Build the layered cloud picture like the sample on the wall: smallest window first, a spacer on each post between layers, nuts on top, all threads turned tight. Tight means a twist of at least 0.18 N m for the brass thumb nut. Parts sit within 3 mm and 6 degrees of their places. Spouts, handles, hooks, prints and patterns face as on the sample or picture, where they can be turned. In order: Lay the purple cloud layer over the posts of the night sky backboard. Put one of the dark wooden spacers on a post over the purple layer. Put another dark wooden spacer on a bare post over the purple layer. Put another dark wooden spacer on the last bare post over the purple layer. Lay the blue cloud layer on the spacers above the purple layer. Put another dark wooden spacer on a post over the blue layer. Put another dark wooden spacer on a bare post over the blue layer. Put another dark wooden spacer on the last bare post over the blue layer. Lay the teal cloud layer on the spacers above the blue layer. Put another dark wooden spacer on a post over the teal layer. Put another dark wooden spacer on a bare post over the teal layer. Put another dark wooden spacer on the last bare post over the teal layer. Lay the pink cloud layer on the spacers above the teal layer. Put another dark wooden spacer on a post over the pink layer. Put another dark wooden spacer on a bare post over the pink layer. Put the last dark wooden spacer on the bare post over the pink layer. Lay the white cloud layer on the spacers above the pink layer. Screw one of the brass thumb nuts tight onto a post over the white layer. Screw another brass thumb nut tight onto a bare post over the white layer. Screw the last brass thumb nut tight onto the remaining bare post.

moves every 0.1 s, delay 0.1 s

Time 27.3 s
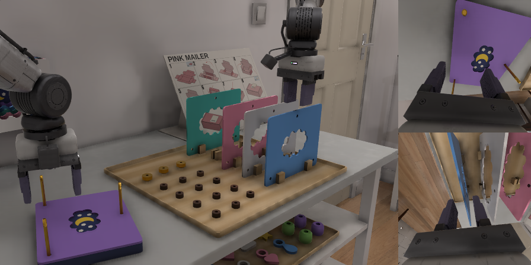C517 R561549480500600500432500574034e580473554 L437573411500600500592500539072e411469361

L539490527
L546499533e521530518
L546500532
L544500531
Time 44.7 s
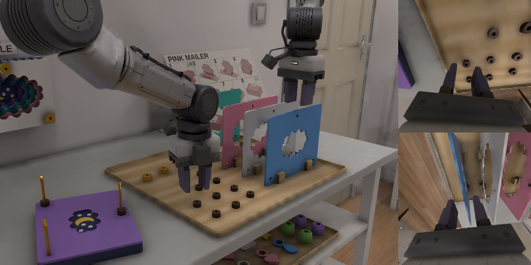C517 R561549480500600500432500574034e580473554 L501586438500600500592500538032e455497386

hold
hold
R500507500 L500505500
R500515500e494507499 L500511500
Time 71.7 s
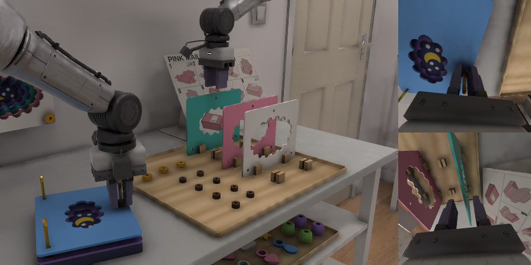C517 R514549532500600500433500574034e567461579 L464585422500600500592500538016e427486372

hold
hold
hold
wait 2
L500493500e495498499
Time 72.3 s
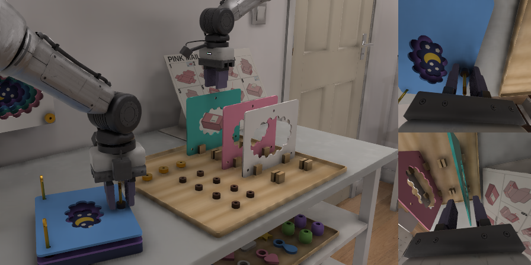C517 R514549532500600500433500574034e567461579 L464585422500600500592500538025e427486372

L500484500e493494496
L500471500e491489490
L503463502500500500507e492488487
L514467512e501499496
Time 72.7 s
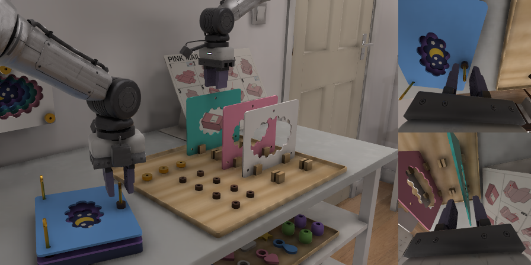C517 R514549532500600500433500574034e567461579 L464577422500600500592500538025e424483370

L526478525e513512510
L536492535e524523522
L539504538e530526529
L538513536e532526533
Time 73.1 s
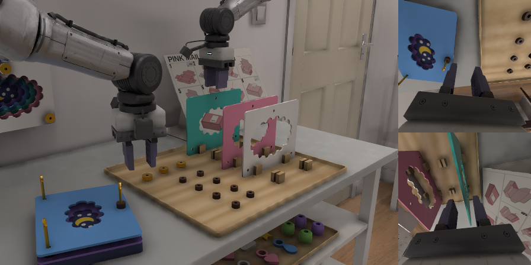C517 R514549532500600500433500574034e567461579 L475569432500600500592500538032e428487372

L537518535e533524536
L536522534e534521537
L534524533e534518537
L532523532e532515536
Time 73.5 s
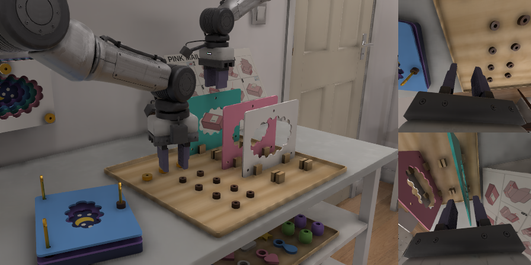C517 R514549532500600500433500574034e567461579 L492579449500600500593500538032e446499391

L528520528e529511533
L521515521e522506526
L514509513e514503517
L506504506
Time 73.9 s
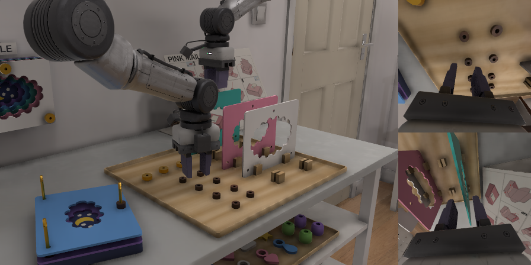C517 R514549532500600500433500574034e567461579 L501585458500600500592500538032e454502401

hold
hold
L500506500
L500512500
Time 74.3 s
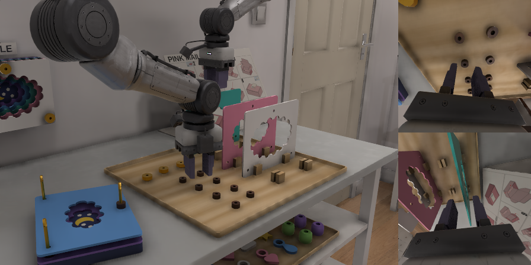C517 R514549532500600500433500574034e567461579 L502586459500600500592500538032e456502403

L500516500
L500517499500500500468
L500513500
L500507500
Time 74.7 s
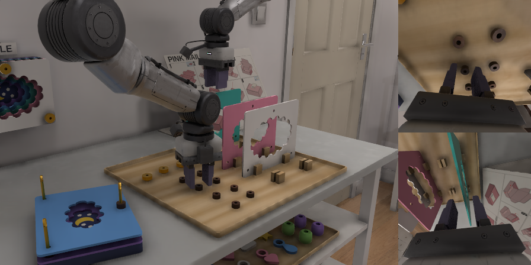C517 R514549532500600500433500574034e567461579 L502593459500600500592500538032e457502405

L500503500
hold
hold
hold
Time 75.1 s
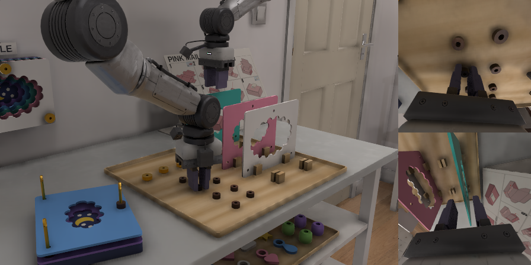C517 R514549532500600500433500574034e567461579 L502594459500600500592500538016e458502406

hold
L500493500
L498483499
L492471497
L484462494e477496478
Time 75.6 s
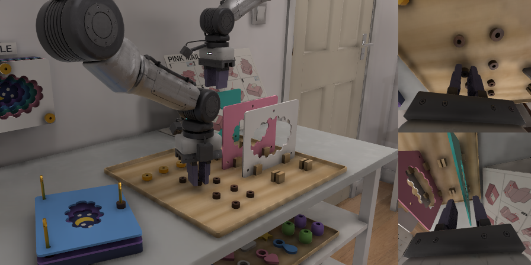C517 R514549532500600500433500574034e567461579 L501589458500600500593500538016e457502404

L475458491e469494475
L467459488
L460466486
L454474483
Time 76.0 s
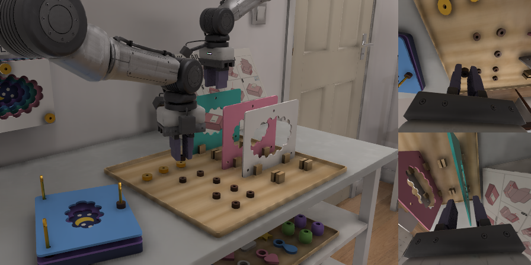C517 R514549532500600500433500574034e567461579 L488571453500600500592500538016e442498391

L449485482
L446494481e460481478
L446499481e461479481
L446501481e464478482
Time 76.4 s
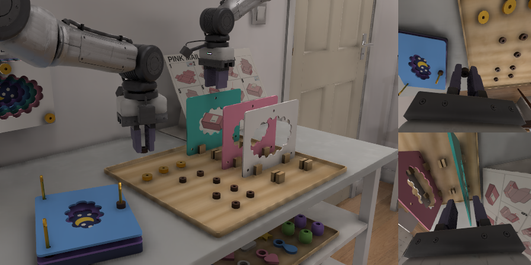C517 R514549532500600500433500574034e567461579 L470567446500600500593500538016e430493383

L447502481e467477482
L447502481e469476483
L447501481e471475484
L447502481
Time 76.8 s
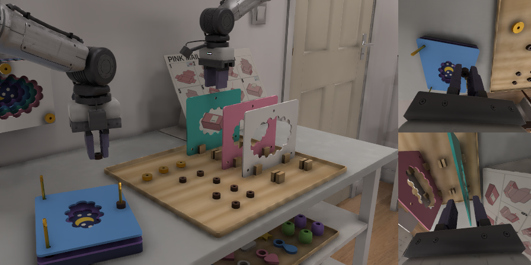C517 R514549532500600500433500574034e567461579 L447567438500600500592500538016e416483375

L450502482
L456501484
L467501488
L479501492
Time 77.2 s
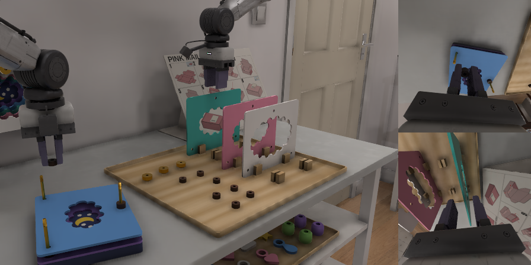C517 R514549532500600500433500574034e567461579 L428568431500600500592500538016e406473370

L490501497
L497500499
hold
hold
hold
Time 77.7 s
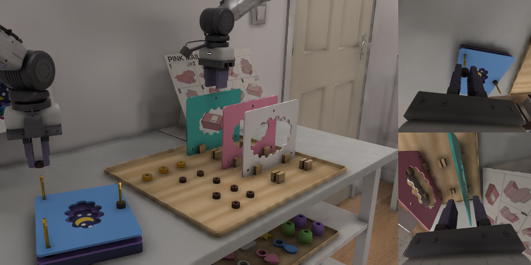C517 R514549532500600500433500574034e567461579 L424568429500600500592500538016e404471368

L500502500
L500505500
L500506500
L501506500
L501505500
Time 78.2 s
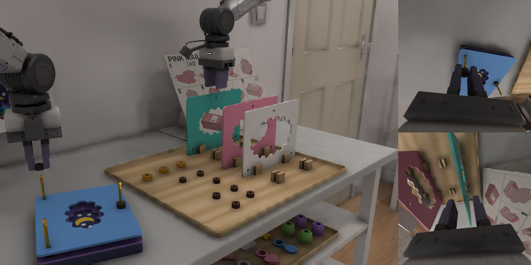C517 R514549532500600500433500574034e567461579 L424569429500600500592500538016e405471369

L500505500
L500505501
L500506500
L500506500
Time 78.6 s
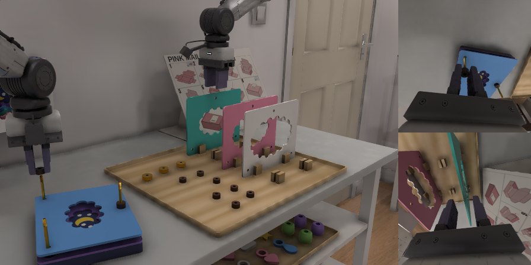C517 R514549532500600500433500574034e567461579 L424572429500600500592500538016e405473370

L500505499
L500503500
hold
hold
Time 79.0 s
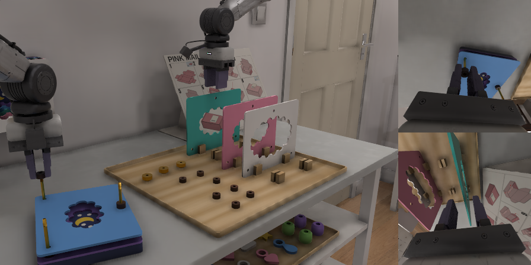C517 R514549532500600500433500574034e567461579 L424574429500600500592500538016e406474370

hold
L500509500
L500519500
L500526500
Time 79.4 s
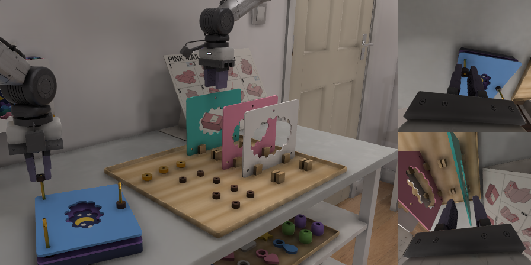C517 R514549532500600500433500574034e567461579 L424578429500600500592500538016e407476372

L500526500500500500510e505512513
L500518500500500500509
L500509501
hold
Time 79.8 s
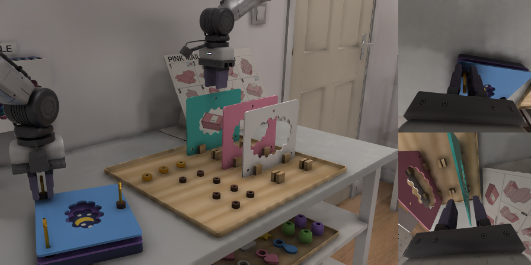C517 R514549532500600500433500574034e567461579 L424585430500600500593500538016e408479376

hold
hold
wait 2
L500492500
L500483500
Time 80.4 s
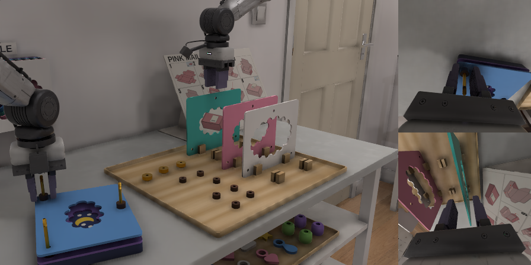C517 R514549532500600500433500574034e567461579 L424586429500600500592500538025e409479376

L499470499
L503462501500500500507
L517467510
L533479519
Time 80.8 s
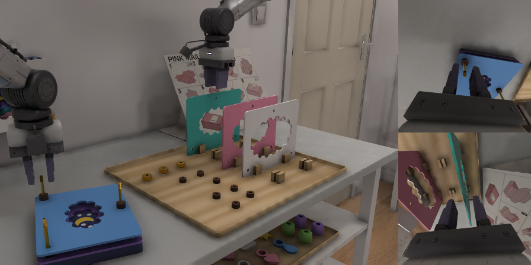C517 R514549532500600500433500574034e567461579 L424574430500600500592500538025e406474371

L545493526e515521515
L548501527
L548508528
L548512527
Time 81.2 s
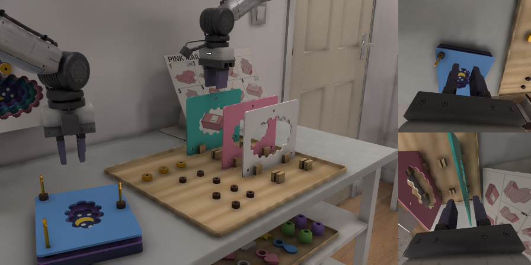C517 R514549532500600500433500574034e567461579 L440569439500600500593500538025e412481375

L547514527
L546515526e531525529
L546515526e531523530
L546515527e534521531
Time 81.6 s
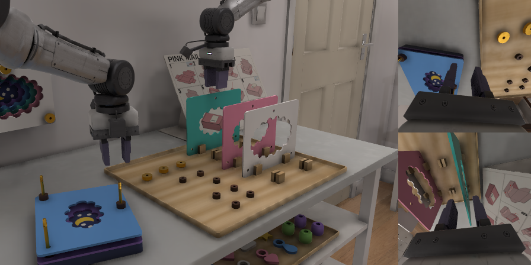C517 R514549532500600500433500574034e567461579 L462576452500600500593500538032e428495389

L547515526e536518531
L546515525
L543514525
L538513522
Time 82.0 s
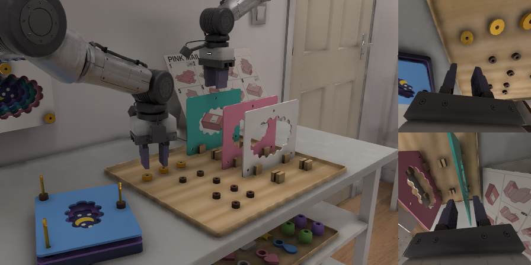C517 R514549532500600500433500574034e567461579 L479582461500600500593500538032e439500399

L529510516
L518506510
L509502505
hold
